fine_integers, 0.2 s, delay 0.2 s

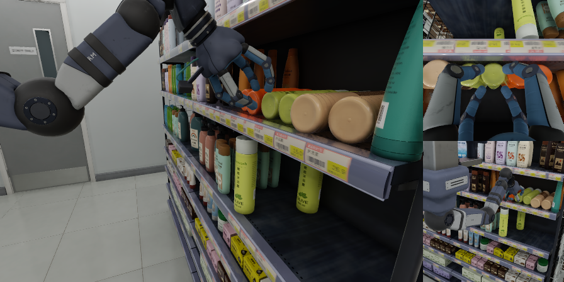R 686 -4 1220, 70 0 -71, 51 71 50, 50, tips 0 -33 147, 33 0 147, 0 33 146, -33 0 146. Base. Camera 438 -413 1252, 34 90 -28, 94 -35 -1
68639,-437,122016,9215,22136,3740,4988,0,-3286,14675,3307,-1,14665,2,3302,14640,-3309,6,14643,0,0,0

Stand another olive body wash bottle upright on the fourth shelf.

73495,-460,121042,9620,23147,3284,4986,0,-3369,14688,3379,-1,14677,16,3335,14678,-3314,6,14648,8,8,0
